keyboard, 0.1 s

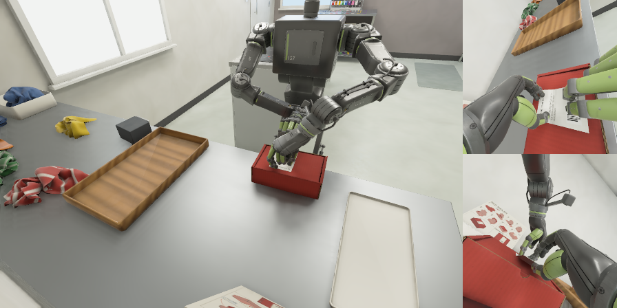R 183 484 682, -39 49 -78, -18 -87 -46, 19, tips 15 28 124, 23 62 125, 5 62 125, -10 42 59, -22 41 54. L 145 503 603, -2 100 0, 99 2 10, 34, tips 16 -22 124, 24 -71 125, 7 -70 125, -10 -40 63, -21 -39 56. Base. Camera 1450, -3 60 80, 100 6 0

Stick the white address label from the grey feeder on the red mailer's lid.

R> r1 z14 thumb 0 -2 -1 index 0 1 0 middle 0 2 0 ring 0 1 0 little 0 1 0 L> x1 middle 0 -1 0
